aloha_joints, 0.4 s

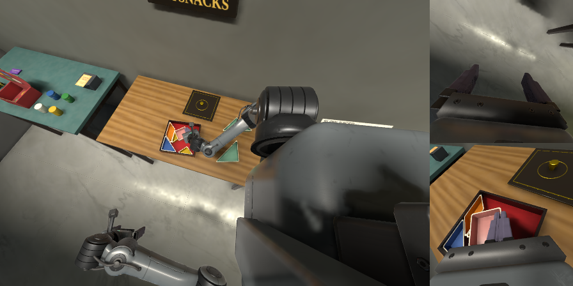R joints -6 35 -43 85 59 -50 -121, 399 -452 912, 50 -64 -58, -83 -55 -11, 1. L joints 15 -5 -15 92 8 -103 101, 514 113 1049, 7 -6 -100, -100 -6 -6, 94. Torso joints 656. Base. Head -83 69. Camera 166 -55 1763, 4 -36 -93, -99 -12 0
[0.261, -0.084, -0.257, 1.598, 0.133, -1.791, 1.766, 1.00, -0.109, 0.605, -0.742, 1.481, 1.030, -0.876, -2.111, 0.02, 0.656, 0.000, 0.000, 0.000, -1.454, 1.200]

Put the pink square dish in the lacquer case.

[0.261, -0.085, -0.257, 1.597, 0.133, -1.790, 1.765, 1.00, -0.060, 0.555, -0.826, 1.456, 1.012, -0.804, -2.163, 0.00, 0.656, 0.000, 0.000, 0.000, -1.453, 1.201]
